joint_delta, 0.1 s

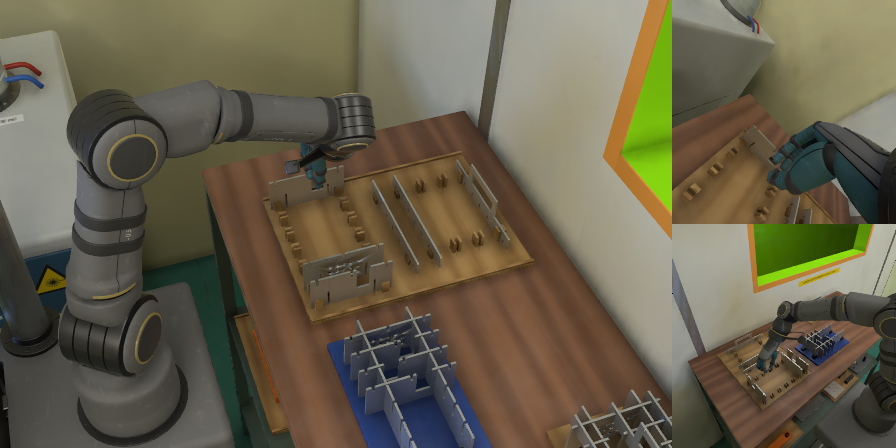R joints -53 10 -39 108 49 64 -98, 395 216 115, -1 1 -100, -1 100 1, 10, tips 13 28 104, 18 51 105, 3 51 105. Torso joints 492. Base. Camera 116 -702 1015, 22 65 -72, 95 -32 0

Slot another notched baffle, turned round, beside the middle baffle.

R455542523475535452538501t500500500i500500500m500500500
